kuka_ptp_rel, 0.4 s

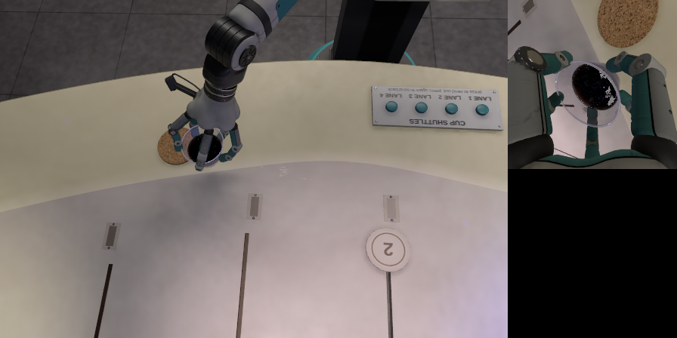R joints 39 48 51 0 51 -144, 702 -510 102, 39 -31 -87, -19 90 -40, 81, tips 0 -54 146, 41 -13 147, 28 37 146, -26 36 147, -52 -17 146. Torso joints 627. Camera 1001 -330 829, -33 -9 -94, -8 99 -7

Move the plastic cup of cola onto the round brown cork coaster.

PTP_REL {A1 4.90, A2 6.71, A3 -10.18, A4 0.08, A5 3.42, A6 -0.21}
GRIP(65.5)
SET_index({index_x -0.9, index_y -0.5, index_z 0.6})
SET_middle({middle_x -1.0, middle_y 0.0, middle_z -0.1})
